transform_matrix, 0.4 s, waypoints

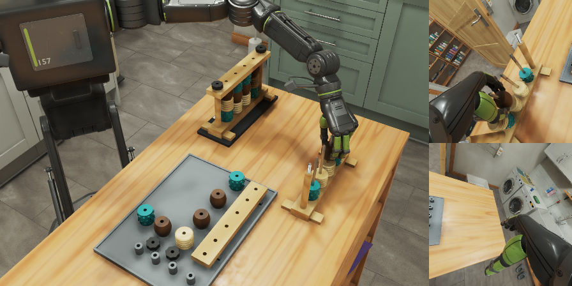R 580 -179 341, 0 0 -100, 100 0 0, 96, tips 15 -12 123, 21 106 124, 4 106 125, -13 107 122, -28 104 102. L 545 606 111, 1 1 -100, -100 -4 -1, 35, tips 14 -21 124, 25 -71 125, 6 -70 125, -10 -43 56, -22 -41 51. Base. Camera 1302 27 938, -71 24 -66, 34 94 -2
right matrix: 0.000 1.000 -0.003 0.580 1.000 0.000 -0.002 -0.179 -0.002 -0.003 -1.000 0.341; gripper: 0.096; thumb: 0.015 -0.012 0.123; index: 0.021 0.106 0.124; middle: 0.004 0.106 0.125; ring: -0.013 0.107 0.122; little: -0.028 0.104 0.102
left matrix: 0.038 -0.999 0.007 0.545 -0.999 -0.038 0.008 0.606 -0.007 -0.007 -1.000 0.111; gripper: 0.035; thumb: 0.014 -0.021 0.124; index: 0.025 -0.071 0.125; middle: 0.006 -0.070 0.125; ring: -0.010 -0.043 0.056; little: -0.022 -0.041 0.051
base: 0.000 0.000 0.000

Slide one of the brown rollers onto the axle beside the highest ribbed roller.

right matrix: 0.000 1.000 -0.004 0.580 1.000 0.000 -0.001 -0.179 -0.001 -0.004 -1.000 0.341
left matrix: 0.039 -0.999 0.008 0.545 -0.999 -0.039 0.007 0.606 -0.007 -0.009 -1.000 0.093; gripper: 0.020; thumb: 0.017 -0.033 0.122; index: 0.023 -0.065 0.124; middle: 0.005 -0.064 0.123; ring: -0.010 -0.043 0.055; little: -0.021 -0.041 0.051
